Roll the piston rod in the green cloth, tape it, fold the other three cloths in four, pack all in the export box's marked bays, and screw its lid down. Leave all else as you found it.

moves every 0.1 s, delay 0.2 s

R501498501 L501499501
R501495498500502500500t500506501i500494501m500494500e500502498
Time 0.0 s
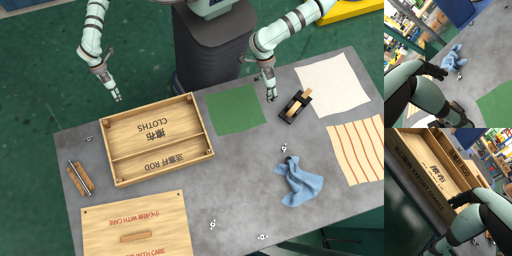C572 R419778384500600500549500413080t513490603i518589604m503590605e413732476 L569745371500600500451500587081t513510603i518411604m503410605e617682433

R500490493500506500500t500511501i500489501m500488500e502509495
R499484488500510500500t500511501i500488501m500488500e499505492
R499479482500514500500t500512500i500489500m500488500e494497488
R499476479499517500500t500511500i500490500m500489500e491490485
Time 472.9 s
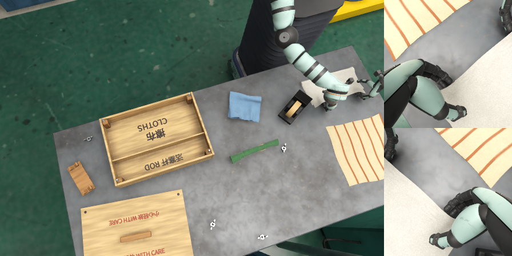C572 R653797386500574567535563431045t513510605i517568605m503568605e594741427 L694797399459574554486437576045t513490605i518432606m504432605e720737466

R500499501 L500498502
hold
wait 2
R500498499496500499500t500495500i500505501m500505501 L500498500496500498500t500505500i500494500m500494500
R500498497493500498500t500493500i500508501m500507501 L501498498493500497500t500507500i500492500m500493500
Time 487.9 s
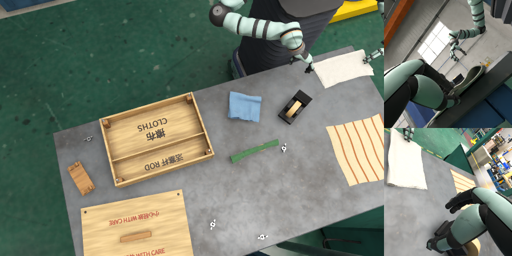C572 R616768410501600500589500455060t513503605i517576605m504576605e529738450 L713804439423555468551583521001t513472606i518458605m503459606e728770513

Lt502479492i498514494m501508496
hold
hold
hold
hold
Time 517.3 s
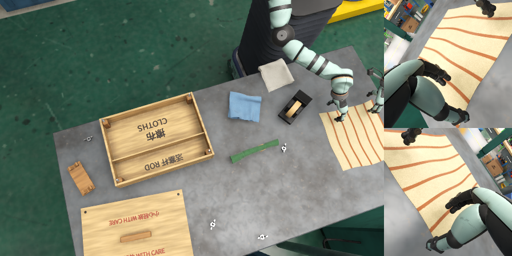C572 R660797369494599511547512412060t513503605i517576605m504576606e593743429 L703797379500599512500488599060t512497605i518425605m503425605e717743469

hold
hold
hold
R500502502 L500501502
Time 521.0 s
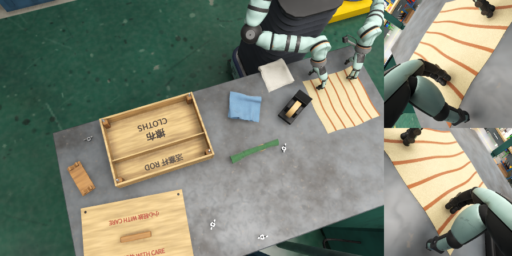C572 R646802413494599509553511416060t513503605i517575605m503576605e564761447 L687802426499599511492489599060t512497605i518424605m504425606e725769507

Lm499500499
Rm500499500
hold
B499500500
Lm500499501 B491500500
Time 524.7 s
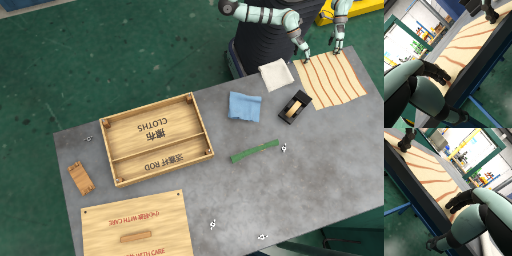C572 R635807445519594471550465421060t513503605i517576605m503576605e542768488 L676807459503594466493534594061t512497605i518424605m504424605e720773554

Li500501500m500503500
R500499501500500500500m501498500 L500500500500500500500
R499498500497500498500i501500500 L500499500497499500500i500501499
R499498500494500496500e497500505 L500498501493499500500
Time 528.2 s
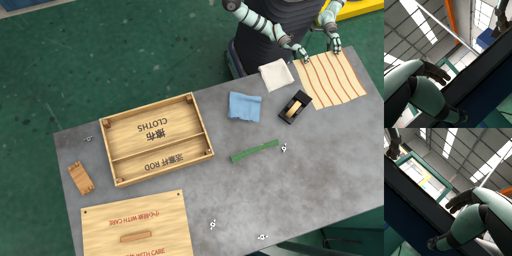C572 R637810441545554429529416454060t513503605i517576605m504575605e546773499 L677809454507554416496584554060t512497605i518424605m504425606e712776559

R500495496512500507500 L501495497513500501500e500500505
R501496496511500507500 L502496495513500501500
R502498495509500506500e499497492 L502498495512500500500
R502501495508500505500 L502501495510500500500
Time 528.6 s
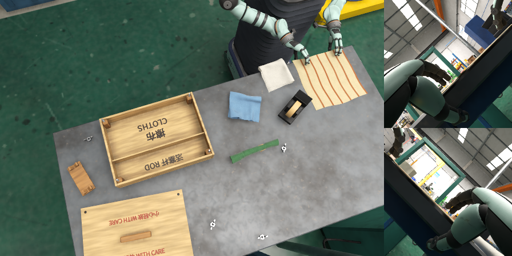C572 R637809440538570440538429440060t513503605i517576605m504575605e544772500 L678809453505570429494571570060t512497605i518424605m504425606e712776562

R501503497505500503500 L501503497
R500503499 L501503499502500500500
hold
L500501501m500501500
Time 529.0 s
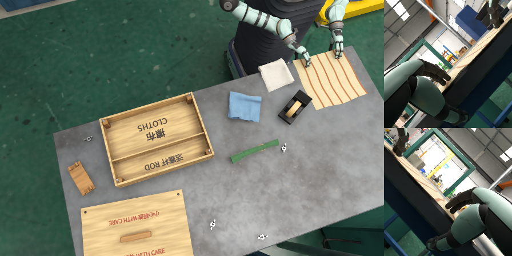C572 R638810438534576445541435436061t513503605i517576605m504576605e544772497 L678810452505576436494564576061t512497605i518424605m504424605e712775560

Ri501498500m499499500 L500501500500500500500
hold
Li500502501m500502500
Ri500498501 Li500503501m500503500
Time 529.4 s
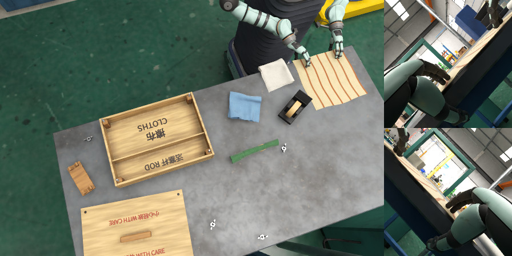C572 R638810439534576445541435436061t513503605i518577605m503577605e544772497 L678810452505576436494565576062t512497605i518423605m504423605e712776560

R499500501 L500500502
R499500503i500497501 L499500503
R498500505m500498500 L499500505i500504500
R498500507 L498500507m500503500
R498500508i500496500 L498501508
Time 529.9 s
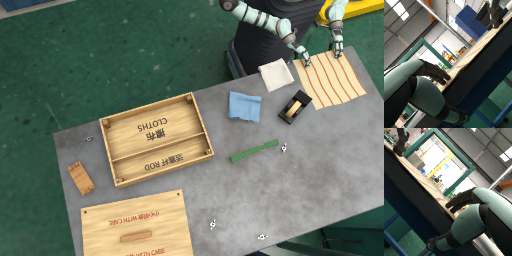C572 R637810440535576445541435435062t513503605i518577606m503577605e544772498 L678810453505576436494564576061t512497605i517423606m504423605e712775561

R497500508m500497501 L498501508i501504500m500503500
R497500508i501495500 L498501508
R498500507m500497500 L498501507
R498500505 L498501506i500504500m500503500
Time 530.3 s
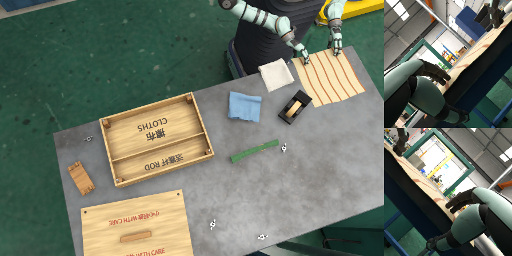C572 R636810443535576445541435436061t513503605i518576605m503576606e542772500 L677810456505576436494565576061t512497605i518424605m504424605e712775564

R499501503i500496500 L499501504
R499501502 Lm500504500
hold
hold
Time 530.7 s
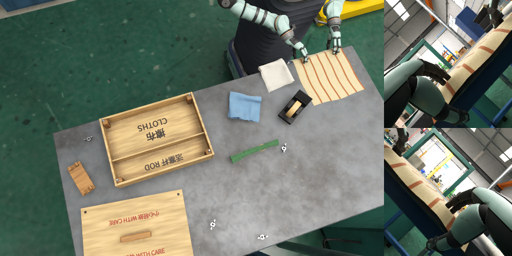C572 R636810444535576445541435436060t513503605i518576605m503576605e542772502 L676810458505576436494565576060t512497605i518424605m504424605e711775565

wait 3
R500498500498500499500 L500498500497500500500
R500496499495500497500 L500497500494500500500i499504500m500504499
R500497498491500494500 L500498499490500499500
R500500498488500493500i500502500m500501500 L500500498487500499500i500498500m500498500
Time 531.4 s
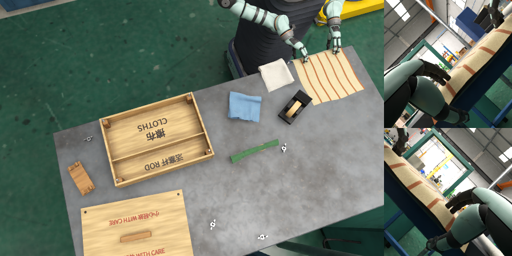C572 R636809444536574443540433437058t513503605i518573605m503574605e542772502 L676809458505574433494567574058t512497605i518427605m504426605e710775566

R501501498488500493500i500503500m500502500 L500501497485500499500i500497500
R502502498488500492500 L500502497485500499500m500497501
R502503497487500492500 L500502497485500499500
R502502497488500493500 L500502497486500500500i500499500
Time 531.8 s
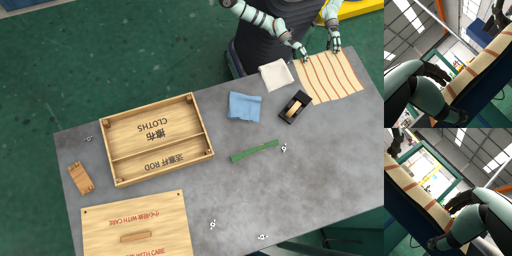C572 R636810443544557431531418451059t513503605i518575605m503575605e545773503 L677810456507557418496582557059t512497605i518425605m504425605e710776563

R502501498491500494500 L500501498490500500500
R501500499494500496500 L500500498493500500500
hold
R500499501
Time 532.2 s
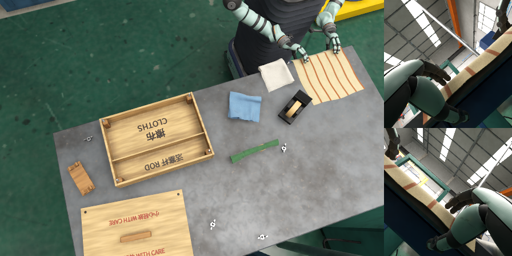C572 R637810441548543424523410464060t513503605i518575605m503576605e550775501 L677810454507543410497590543060t512497605i518425605m504425605e709777557

hold
hold
R500497501t500501500i500497500m500497500 L500498501t500498500i500503500m500503500
R499496501t500503500i500495500m500495500 L500497502t500496500i500505500m500505500
R499496501i500495500 L500496502i500505500
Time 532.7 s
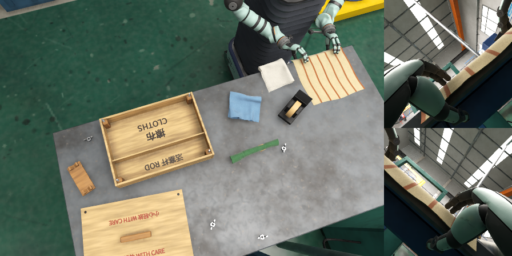C572 R637810441548542423523409464059t513503605i518575605m503575605e550775501 L677810454507542410496591542059t512497605i518425605m504425605e709777557

R499496502t500503500i500495500m500495500 L500496502t500496500i500505500m500505500
Rt500503500i500495500m500495500 L500496502t500496500i500505500m500505500
R499497501t500503500i500495500m500495500 L500496501t500496500i500505500m500505500
R499496501t500503500i500495500m500495500 L499496501t500496500i500505500m500505500
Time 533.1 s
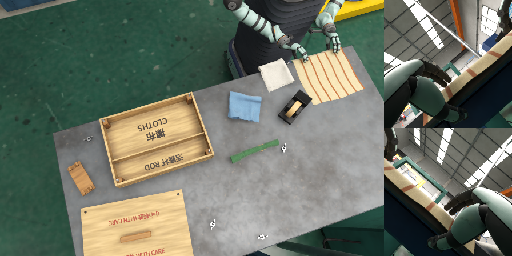C572 R637809442548543423523409464051t513506605i518569605m503570605e549775501 L677809455507542410496591542050t513493605i517430605m504430606e709777558

R500496502t500504500i500495500m500495500 L499496502t500496500i500505500m500505500
R500496502i500495500m500495500 L500496502t500496500i500505500m500506500
R499496502t500504500i500495500m500495500 L500497502t500496500i500505500m500505500
R499496501t500504500i500495500m500495500 L500497502501500500500t500496500i500505500m500506500
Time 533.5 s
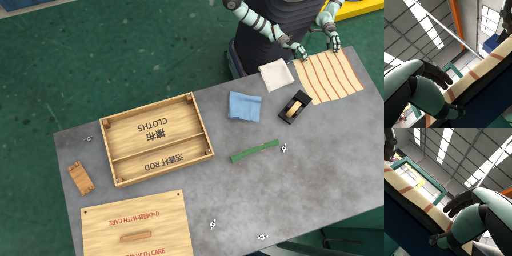C572 R637808442548543423523410464042t513509605i518563605m503564605e548774502 L676808455507542410496591542040t513489605i517436605m504436606e709777559

R499496501501500500500t500505500i500495500m500495500 L500496502t500496500i500505500m500506500
R499496502t500505500i500495500m500495500 L500496502t500495500i500505500m500506500
R500496502t500505500i500495500m500495500 L500496502t500495500i500505500m500506500
R500496501500500501500t500506500i500495500m500495500 L500496501501500500500t500495500i500505500m500506500
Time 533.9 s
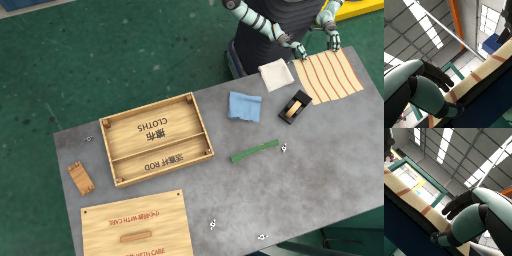C572 R636807443548543424523410463031t513514605i518557605m503558605e547774502 L676807456507543410496590543029t513484605i517442605m504443606e710776560

R499496501t500506500i500495500m500495500 L500496501t500495500i500505500m500506500
R499496502501500501500t499506500i500495500m500495500 L500496502501500500500t500494500i500505500m500506500
R499497502t499506500i500495500m500495500 L500496502t500494500i500505500m500506500
R499497502t500506500i500495500m500495500 L500496502t500494500i500505500m500506500
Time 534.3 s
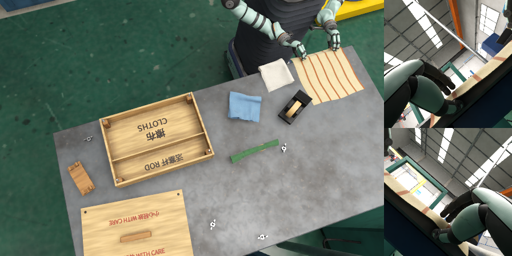C572 R636806443548545424524410462018t513521605i518551605m503552605e546774503 L676806457507545411496589545015t513478605i517449605m504451606e710776562

R499496501t500506500i500494500m500495500 L500497502501500500500t500494500i500505500m500506500
R499497501501500500500t500507500i500494500m500494500 Lt500494500i500505500m500506500
Rt500507500i500494500m500494500 Lt500494500i500506500m500506500
Rt500507499i500494498m500494499 Lt500494500i500506499m500505499
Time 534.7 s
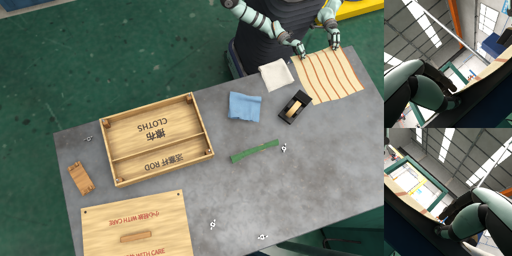C572 R636805444547545424524411462007t513527605i518546606m503546606e545773503 L676805457507546411496589546004t513472605i517454606m504457606e711776563

Rt500507499i500495498m500494499 Lt500494500i500506499
R501499500t500507499 Lt500492499i500506498m500503498
Rt500506498i499497499m500498499 Lt500491499
Rt501513495i498493497m501495497 Lt500491497m500505497
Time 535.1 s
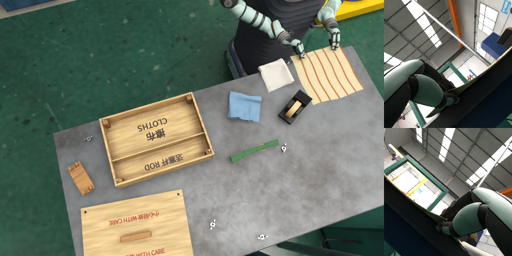C572 R635805444547546425524411461000t513531605i519543605m503542606e545773503 L676805457507545411497589545000t513469606i518457606m503459607e711776563

Rt502519492i498488495m501493496 Lt501484494i499509496m501507496
Rt502520492i498487495 Lt502477492i498514494m501509496
Ri498488495 Lt502476492i498514494m501509496
Rm501493496
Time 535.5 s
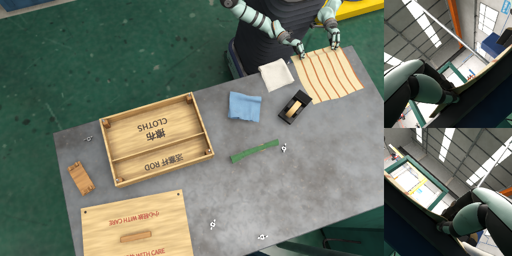C572 R636805444547545425524411461000t513532605i519542605m503541606e545773503 L676805458507545411496589545000t512468606i518459605m503459606e711776563

Ri495491496 Lt503477491m502509495
hold
hold
Ri500489495
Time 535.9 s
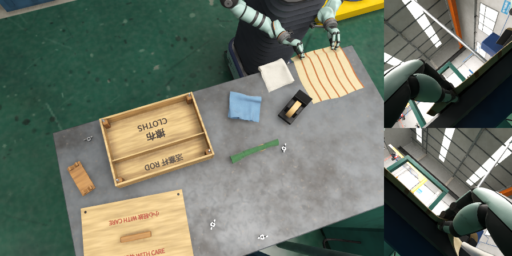C572 R636805444548545425524411461000t511533604i516541605m505541605e545774503 L676804458507545411496589545000t512467606i517458605m504459607e711776563

hold
hold
hold
Rm499493497
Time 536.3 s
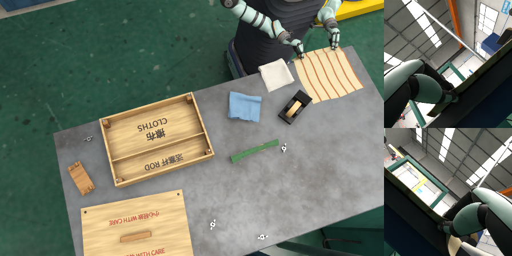C572 R636805444548545425524411461000t512532605i517540605m505541605e545774503 L676804458507545411496589545000t512467606i517459605m506459607e711776563

hold
hold
hold
R499494498503500501500 L502494498503500501500
R500487497506500502500 L502488497506500502500
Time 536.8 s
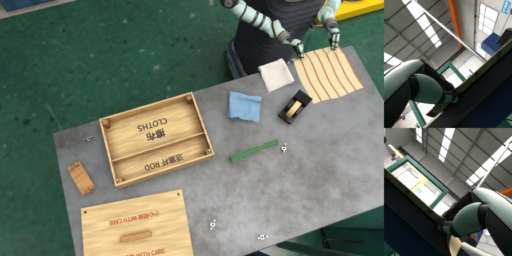C572 R636804444548545425524411462000t512532605i517540605m503540605e545773503 L676804458507545411496589545000t511467606i517459605m506459607e711776563

R501482495510500504500e489496500 L502482496510500503500
R500479493514500505500e489496500 L503479494514499504500
R501478493515500505500e493497500 L503478493515500505500
R501479492515500505500e496497495 L504479493515500505500
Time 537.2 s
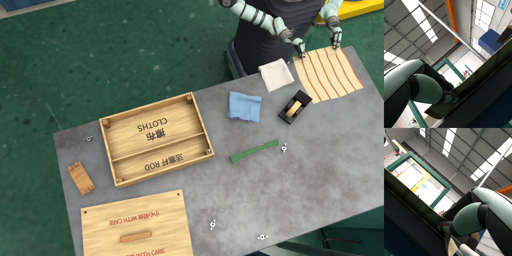C572 R636799442545559432528419449000t512532605i517540605m503540606e541772504 L677799456505559419492581558000t511468606i517459605m506459607e709776567

R502481491515500504500e498496487 L504481492515500505500
R503482491515500505500 L504482491515500505500
R503484490516500505500 L504484490516500505500
R503486490516500505500 L504486490517501505500
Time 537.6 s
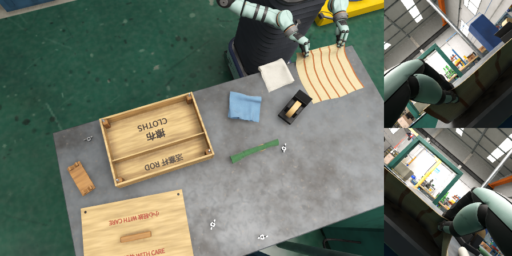C572 R637792440541573445533433434000t512532605i517540605m503540606e541771499 L678792453500573432486567573000t511467606i517459605m506458607e711776564

R502487490516499506500 L504487490516501504500
R502488489516499506500 L504488490516500504500
R503488489516500505500 L504489490516500505500e505497469
R503488490516500505500 L504489490516500505500e503496468
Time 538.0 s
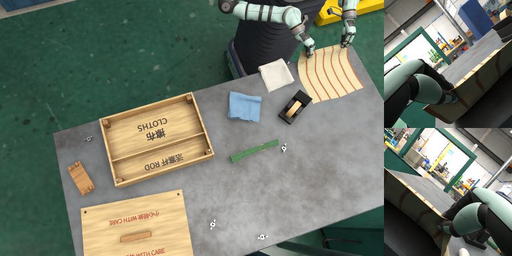C572 R638787436534587465538453420000t512533605i517540605m503540606e544768488 L679787449493587451483547586000t511467606i517459605m506458607e716775551

R503489490516499506500 L504490490516500505500
R503491489516500506500e513489472 L504491489516500505500
R503492488516500505500e514489473 L505492489516500504500
R503492488516500505500e515489475 L505492489516500504500
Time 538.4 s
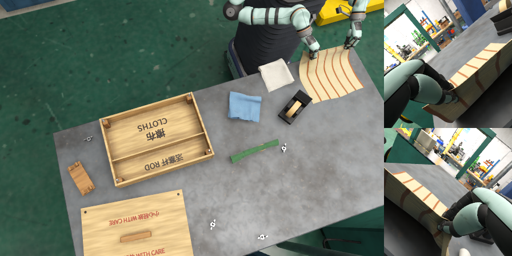C572 R640784431526596490541480411000t512533605i517540605m503540606e550765476 L681784444485596476479521596000t511467606i517459605m506458607e716773538

R502492489515500505500e515488475 L504493489516500505500
R502492489515500505500e515487477 L504493490515500505500
R502494492512500504500 L503494493512500503500
R501495495507499503500 L502495496507500502500
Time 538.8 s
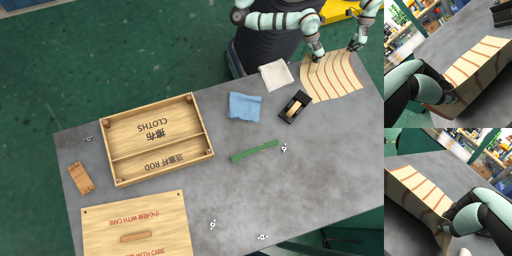C572 R641781427520598510541501409000t512533604i517540605m503540606e556760466 L682781440478597496479499598000t511467606i517459605m506458607e713770525

L501497499503500501500
R499497501501500500500 L501498501
hold
hold
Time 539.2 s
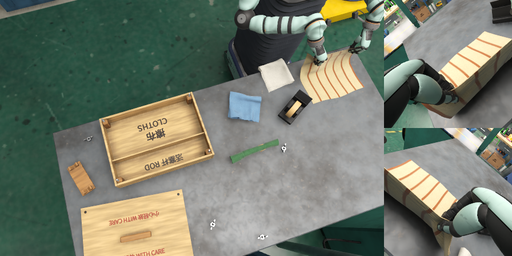C572 R642780425516597519542511410000t512533604i517540605m503540606e558758463 L682780438475597506479489597000t511467606i517459605m506458607e713769521

hold
hold
B501500500
B509500500
B523500500
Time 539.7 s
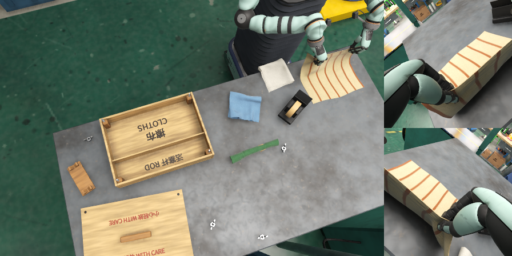C572 R642780425517597519541511410000t512533604i517541605m503540606e558758463 L682780438475597505479489597000t511467606i517459605m506458607e713769521

B537500500
B544500500
B543500500
B535500500
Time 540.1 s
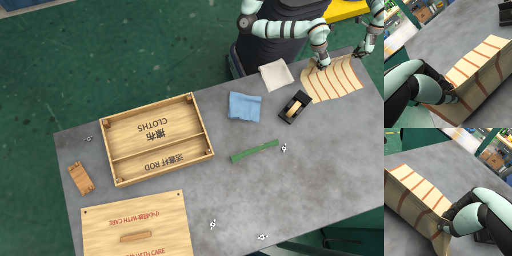C572 R646780412517597519541511410000t512533604i517541605m503540606e563758450 L687780426475597505479489597000t511467606i517459605m506458607e717769507

B520500500
hold
hold
hold
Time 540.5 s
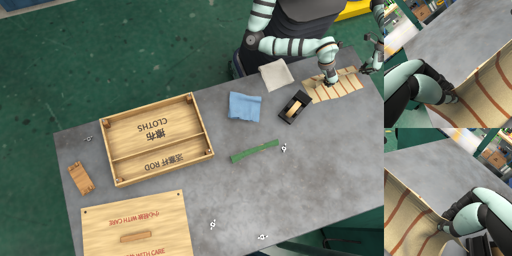C572 R650781401517597520542512410000t512533604i517541605m503540606e566759441 L690781414475597506479489597000t511467606i517459605m506458607e720769498

hold
hold
hold
hold
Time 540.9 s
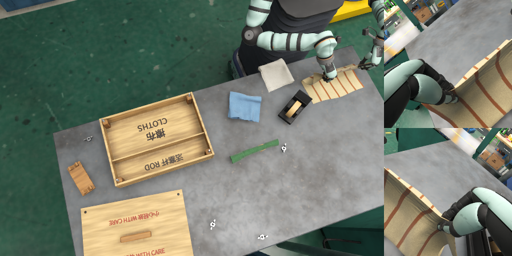C572 R649780403517597519541511410000t512533604i517541605m503540606e566758441 L690780416475597505479489597000t511467606i517459605m506458607e720769498

hold
hold
hold
R500499500 L500499500
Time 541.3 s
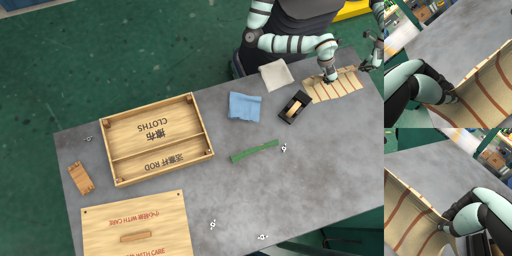C572 R649780403517597519541511410000t512533604i517541605m503540606e566758441 L690780416475597505479489597000t511467606i517459605m506458607e720769498

hold
R500500499502499501500 L501501499502500501500
R501502498505498502500 L502502498505500502500t503480493i499512495m498509495
R502505495508497503500 L503505495508500502500t504478492i499513494
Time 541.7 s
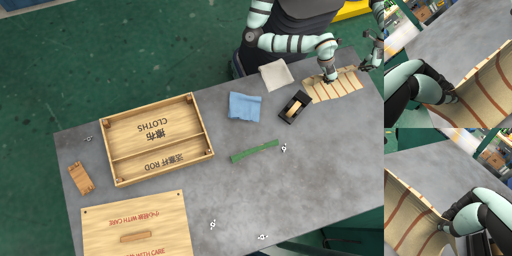C572 R650781402516597521542512410000t512533604i517541605m503540606e566758440 L690781416475596507479488597000t511467606i517459605m506458607e720769498

R503507492512496505500 L504508492512500503500t504477492m499510494
R503510490514495506500 L504509491515500505500
R503511489515495506500t503518493 L504510490515500505500
R503511489515494506500 L504512490515500504500
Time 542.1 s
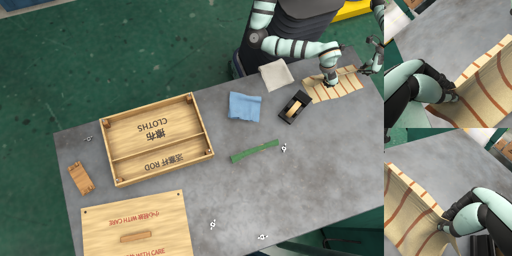C572 R651784400508593537546530416000t512533604i517541605m503540606e572754435 L691784413469592523481470593000t512465606i519459605m502460606e719765490

R504512490514493506500 L504513490515500504500
R504514490513493507500 L504514490514500505500e502480477
R503516489513493507500 L504516490514500505500e503478476
R504518490513494507500 L505518491513500504500
